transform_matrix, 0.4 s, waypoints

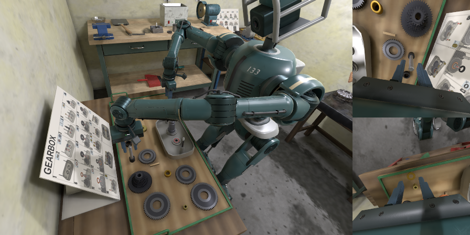R 324 -287 64, 1 0 -100, 0 100 0, 39. L 605 49 101, 0 0 -100, 100 0 0, 31. Base. Camera 622 505 676, -31 -67 -68, -93 36 7
right matrix: -1.000 0.004 0.006 0.324 0.004 1.000 0.001 -0.287 -0.006 0.001 -1.000 0.064; gripper: 0.039
left matrix: 0.000 1.000 -0.003 0.605 1.000 0.000 -0.002 0.049 -0.002 -0.003 -1.000 0.101; gripper: 0.031
base: 0.000 0.000 0.000

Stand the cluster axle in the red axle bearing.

right matrix: -1.000 -0.012 0.003 0.324 -0.012 1.000 0.001 -0.287 -0.003 0.001 -1.000 0.064
left matrix: -0.004 1.000 0.000 0.605 1.000 0.004 -0.001 0.049 -0.001 0.000 -1.000 0.102; gripper: 0.002
